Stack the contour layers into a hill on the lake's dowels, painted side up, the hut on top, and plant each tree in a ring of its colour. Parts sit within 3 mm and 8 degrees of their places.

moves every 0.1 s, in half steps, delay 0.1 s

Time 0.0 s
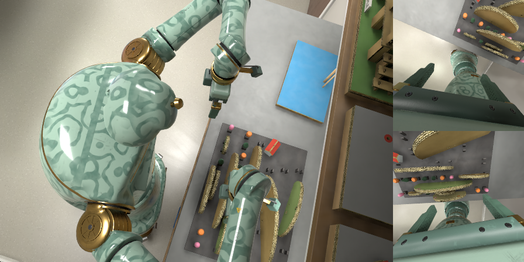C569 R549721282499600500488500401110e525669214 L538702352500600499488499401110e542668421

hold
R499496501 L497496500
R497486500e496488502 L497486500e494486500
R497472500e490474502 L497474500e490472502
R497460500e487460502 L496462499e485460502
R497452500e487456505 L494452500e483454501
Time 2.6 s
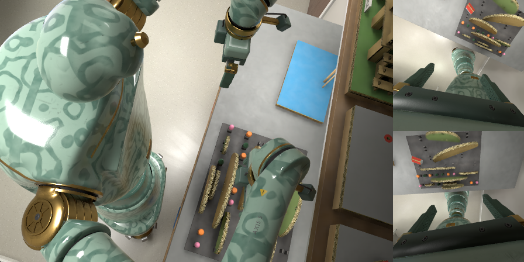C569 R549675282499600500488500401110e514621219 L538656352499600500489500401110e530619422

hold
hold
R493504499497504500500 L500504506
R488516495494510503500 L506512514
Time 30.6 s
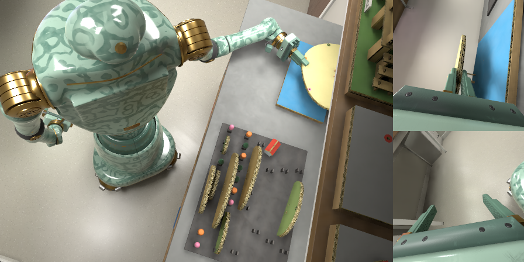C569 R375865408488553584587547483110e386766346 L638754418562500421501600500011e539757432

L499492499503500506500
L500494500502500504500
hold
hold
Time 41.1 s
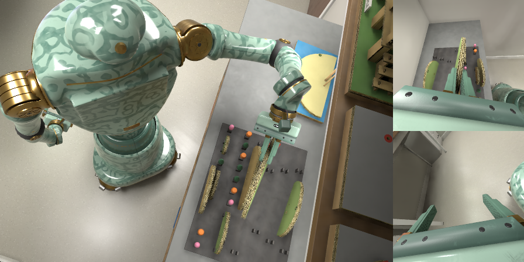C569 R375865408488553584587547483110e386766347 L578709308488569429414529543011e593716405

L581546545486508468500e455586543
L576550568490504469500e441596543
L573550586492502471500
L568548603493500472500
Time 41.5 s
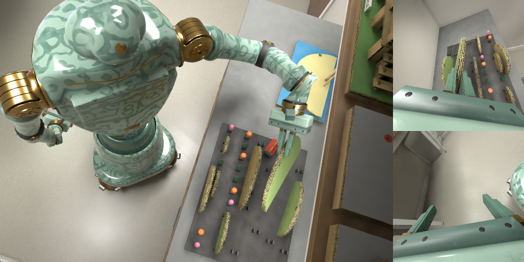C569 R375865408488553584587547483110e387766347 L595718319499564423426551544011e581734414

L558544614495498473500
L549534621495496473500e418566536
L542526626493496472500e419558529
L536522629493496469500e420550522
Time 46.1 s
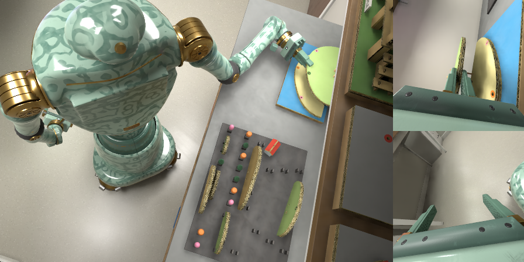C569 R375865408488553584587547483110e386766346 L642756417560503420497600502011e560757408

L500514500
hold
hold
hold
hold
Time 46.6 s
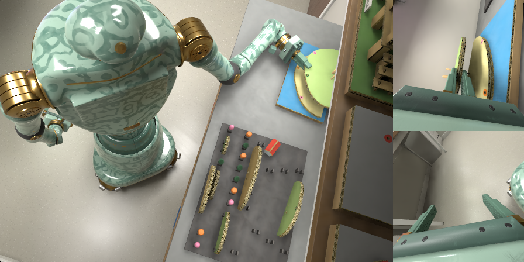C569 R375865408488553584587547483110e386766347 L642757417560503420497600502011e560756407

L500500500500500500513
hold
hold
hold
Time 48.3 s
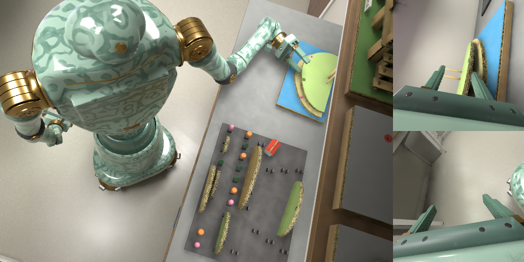C569 R375865408488553584587547483110e386766347 L636758419561504420497600502062e555759409

hold
hold
hold
L493498502501502501500
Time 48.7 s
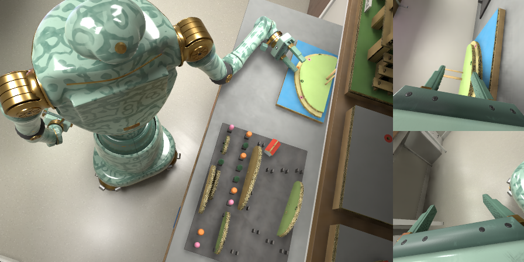C569 R375865408488553584587547483110e386766347 L634759420560503420497600502062e553760409

L485494502503502506500
L478490491505506515500
L478484474508510524495
L481476447511512532500e478508512
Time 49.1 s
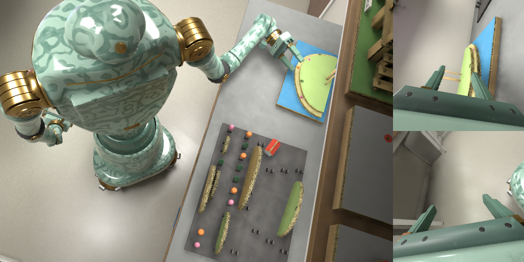C569 R375865408488553584587547483110e386766347 L630757418557513418487599506058e549761412

L481472420516514539487e481506512
L480468397519516545500e484502518
L477468386519514547493e491494527
L475470379519512545500e501490528
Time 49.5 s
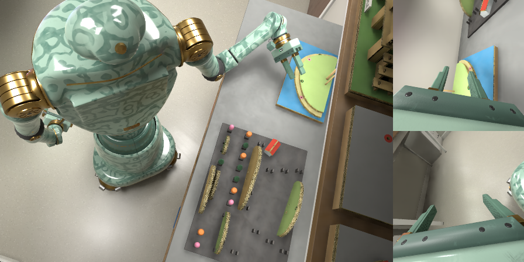C569 R375865408488553584587547483110e386766346 L626751399541539417459589521038e546762415

L474470375519510542500e515484531
L468472375517508540500e528478531
L464474377519504539500e541470530
L461476377520502537500e553462525
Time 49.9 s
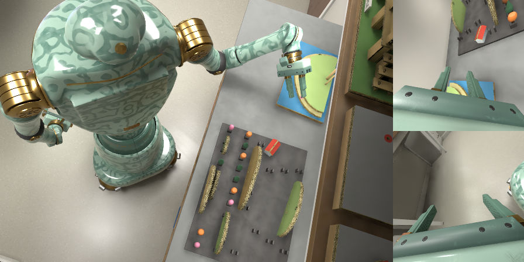C569 R375865408488553584587547483110e386766346 L620745373523560423437569534038e551757421

L458478377518502536500e566454517
L451480379517500535500e574448508
L446482379518498533500e581440498
L440484379517498532500e584434485
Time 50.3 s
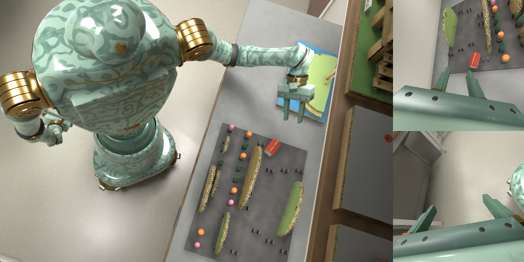C569 R375865408488553584587547483110e386766346 L610741348508574433422546542038e566747423

L436486384517496532500e584430471
L432488394515492531500e576430462
L428490404515488531500e569432455
L427496417515486528500e557440450
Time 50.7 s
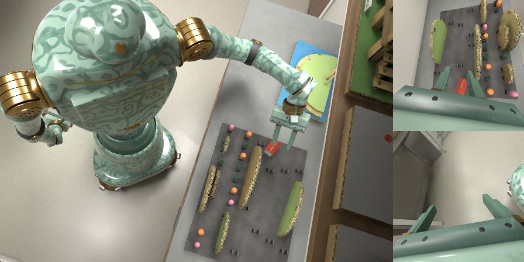C569 R375865408488553584587547483110e386766347 L594740323493583444411520540038e582732415

L428500428515484528500e543454444
L437502442514486524500e529472445
L449504453511488518500e518486446
L466504466508492512500
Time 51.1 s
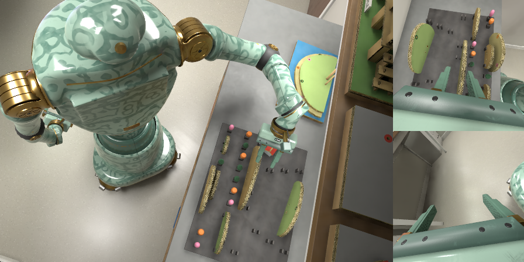C569 R375865408488553584587547483110e386766346 L582741312487586451406504533038e589725404

L479502478505494507500
L490500491
hold
hold
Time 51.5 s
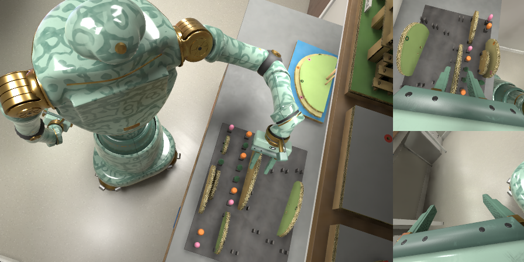C569 R375865408488553584587547483110e386766346 L579741309485587452405501531038e590725400

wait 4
L503508500501498501500
L503520500500496503488
L501534499
L500542500500498500490
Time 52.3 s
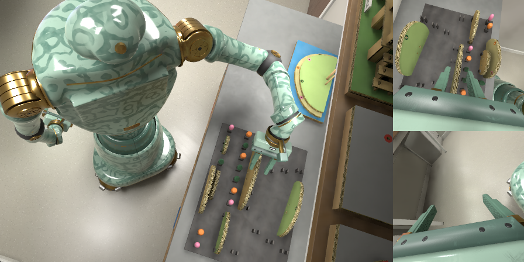C569 R375865408488553584587547483110e386766346 L579745309485587452404499529026e588727401

L500538500
L500528500e487522502
L501514501
hold
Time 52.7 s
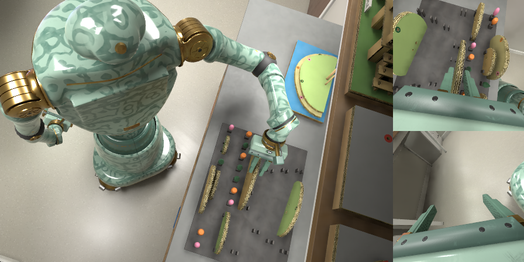C569 R375865408488553584587547483110e386766346 L579751309485587452404500529024e586731402

hold
L500498500500500500485
hold
hold
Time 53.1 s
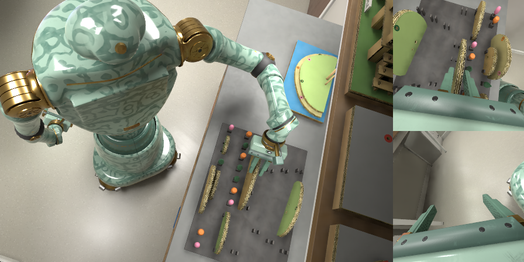C569 R375865408488553584587547483110e386766346 L580751309485587452404500529011e586731402

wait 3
L500490500
L500478500
L499460501
L500448503499500499500
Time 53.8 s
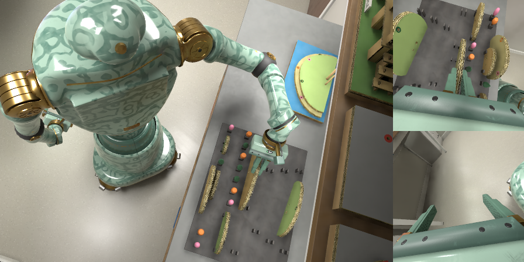C569 R375865408488553584587547483110e386766346 L580748309485587453404499529011e588728401

L508448512494502495500
L519454526490504488500e504482531
L534462540488506478500e496490548
L551468547486508471500e488500557
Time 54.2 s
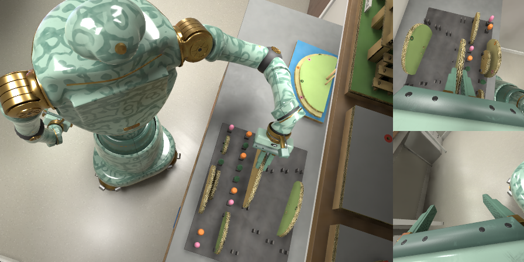C569 R375865408488553584587547483110e386766346 L583738313490585448405507530011e589724407

L564486554485510467500e471526558
L575504561486512465500e453558551
L580518579489510465500e433580547
L582524597487508467500e417588543
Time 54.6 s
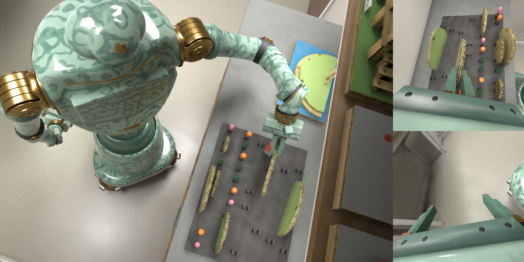C569 R375865408488553584587547483110e386766347 L596736325504580440412532536011e580734418

L572522613489506468500e407584539
L561518622487504467500
L552512627487502467500
L546510627487502467500
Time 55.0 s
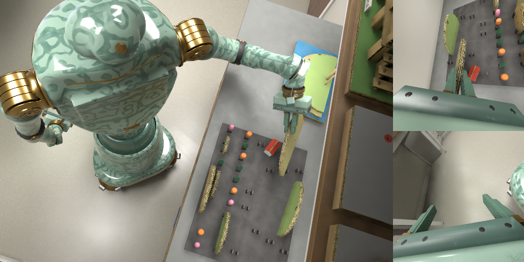C569 R375865408488553584587547483110e387766347 L610740348518571432424554536011e560750425

L542506629486500462500e418550495
L535506627484500461500e427548482
L529504625483498460500e438540473
L526502622483496460500e454530471
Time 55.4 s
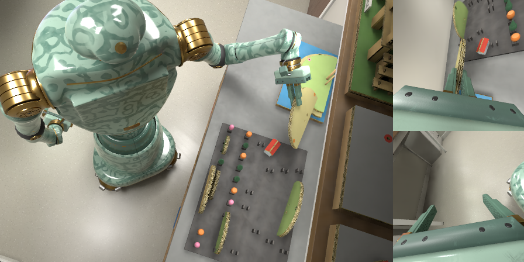C569 R375865408488553584587547483110e386766346 L619740378536553423444578528011e545759423

L523504625481494455500e465526465
L521506625480492454500e477520466
L516504621478492453500e490514469
L513504613478490453500e505506477
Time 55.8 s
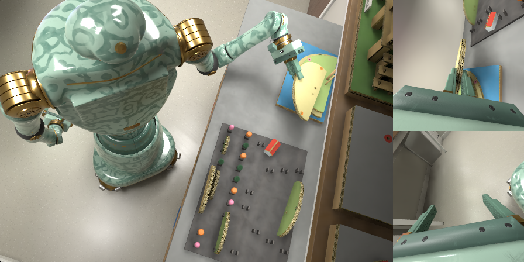C569 R375865408488553584587547483110e386766347 L623741401551530419468594515011e541762418

L510504599481490458500e511502483
L507504578486490465500
L505502551491492475500
L503502530492494485500
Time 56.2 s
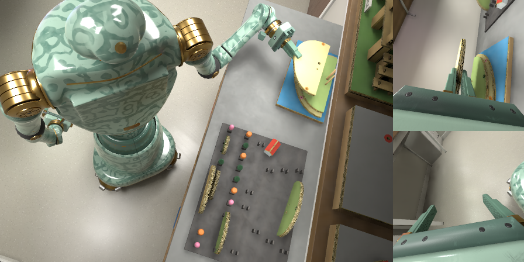C569 R375865408488553584587547483110e387766347 L625741420561505421495600503011e543762416

L502500513
L502500504
hold
hold
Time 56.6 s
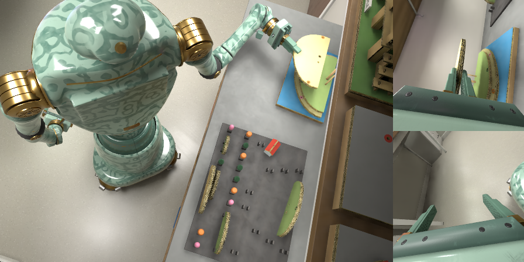C569 R375865408488553584587547483110e387766347 L625741422562500422500600500011e543762416

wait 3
L508500497
L518500495
L534498490
L546498485
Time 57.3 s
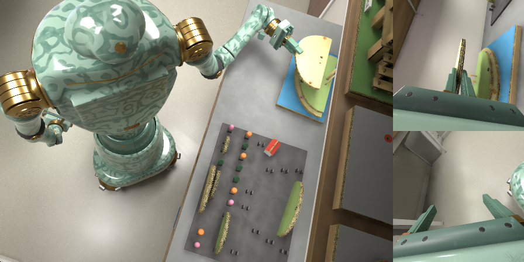C569 R375865408488553584587547483110e387766347 L630741421562500422500600500011e546761415

L554500482501502501500
L556502484
L555502485503500503500
L550502484
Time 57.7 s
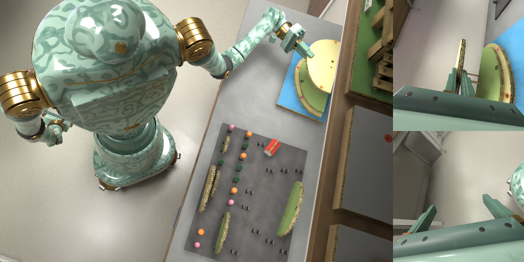C569 R375865408488553584587547483110e387766347 L641742417561502421499600501011e555758414

L538504489e533486487
L524508492
L511510497
L503512500
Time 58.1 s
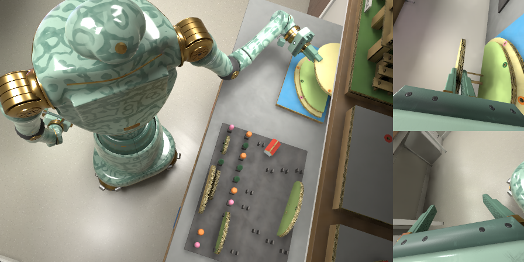C569 R375865408488553584587547483110e386766347 L646744415561502421498600502011e560756412

L499514501
L500516500
L500516500
L500518500
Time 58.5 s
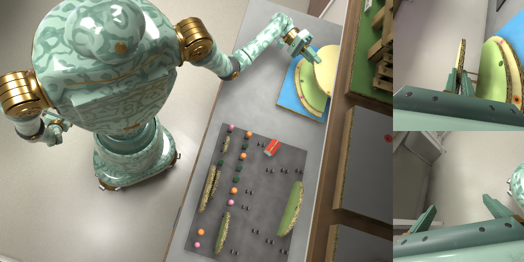C569 R375865408488553584587547483110e386766347 L646747415561502421498600502011e560756411

L501522501
L501526501
L503530500
L501536499
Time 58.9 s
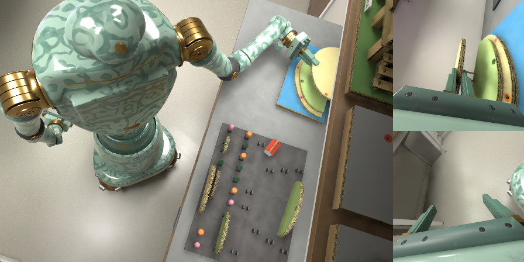C569 R375865408488553584587547483110e386766347 L646752416561502421499600501011e559756411

L501534499
L503528500
L503516500
hold
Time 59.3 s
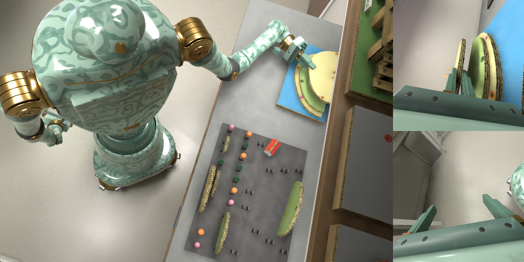C569 R375865408488553584587547483110e386766347 L646757416561502421499600501011e559756411

hold
hold
L501500499500500503514
hold
hold
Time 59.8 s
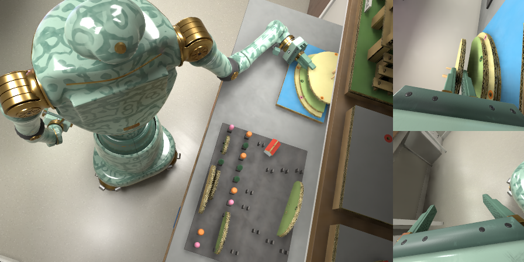C569 R375865408488553584587547483110e386766347 L646758415561503421498600501025e559756411

hold
L500498500500500500512
hold
hold
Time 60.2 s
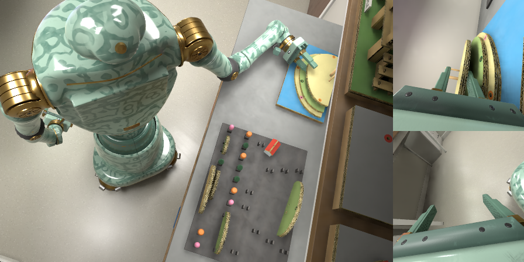C569 R375865408488553584587547483110e386766347 L646758415561503421497600502038e559756411

hold
L496500502
L489500506
L476502511
L465504514e479514499
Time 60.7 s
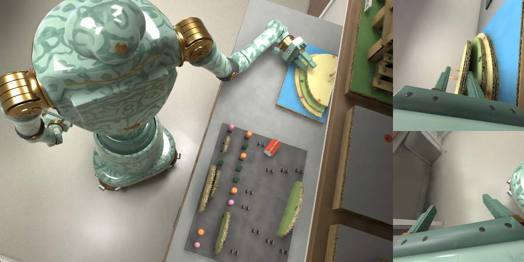C569 R375865408488553584587547483110e386766347 L644758416561503421497600502038e557757411

L462504514e476514500
L469504510
L483502506
hold
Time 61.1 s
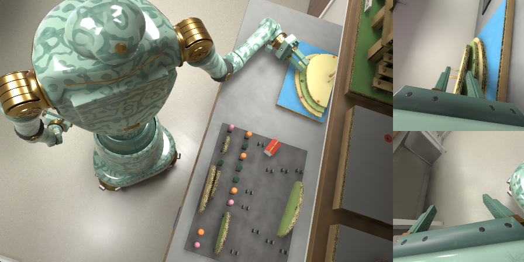C569 R375865408488553584587547483110e386766346 L638759419561503421497600502037e553759412

hold
L500498500
hold
L494498500501500501500
L487498502
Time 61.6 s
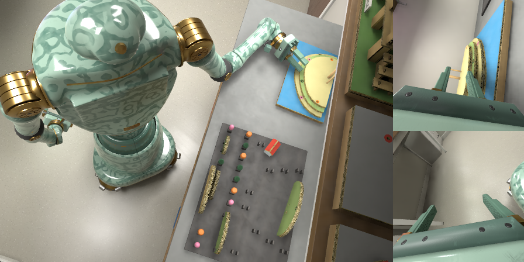C569 R375865408488553584587547483110e386766346 L638759419561503421497600502037e553760412

L480492495503502508500
L478486482506508517500
L481478458509512525500
L487474434513516531500
